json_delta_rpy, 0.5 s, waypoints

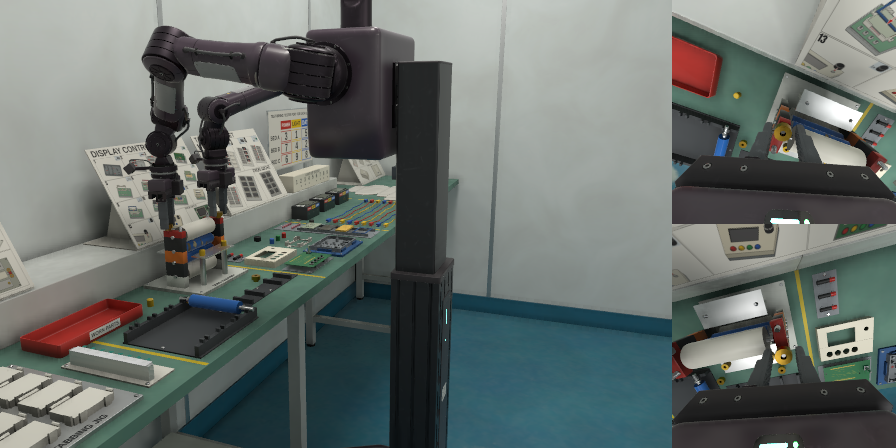R 517 -110 182, 0 0 -100, -14 -99 0, 32. L 556 68 181, 0 0 -100, 29 -96 0, 32. Base. Camera -420 1302 525, 37 -90 -22, -93 -38 -1

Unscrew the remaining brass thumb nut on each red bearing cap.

{"right": {"position": {"x": 0.0, "y": -0.2, "z": -0.2}, "rotation": {"roll": -0.1, "pitch": 0.2, "yaw": -64.1}}, "left": {"position": {"x": -0.7, "y": -0.2, "z": -0.3}, "rotation": {"roll": -0.2, "pitch": -0.1, "yaw": -64.5}}, "base": {"forward": -0.1, "left": 0.0, "turn_left": 0.0}}
